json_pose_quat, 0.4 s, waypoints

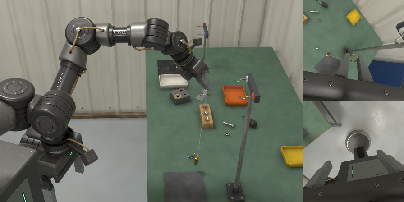R 315 31 563, 0 0 -100, 0 -100 0, 110. L 487 685 459, 56 21 -80, 72 -60 34, 19. Camera 721 -507 1272, -28 76 -59, 94 34 -1
{"right": {"position": [0.315, 0.031, 0.563], "rotation": [0.000, 1.000, 0.000, 0.000], "gripper": 0.110}, "left": {"position": [0.487, 0.685, 0.459], "rotation": [0.040, 0.838, 0.447, 0.310], "gripper": 0.019}}

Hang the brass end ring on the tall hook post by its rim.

{"right": {"position": [0.315, 0.030, 0.563]}, "left": {"position": [0.517, 0.689, 0.503], "rotation": [-0.035, 0.898, 0.247, 0.361], "gripper": 0.000}}
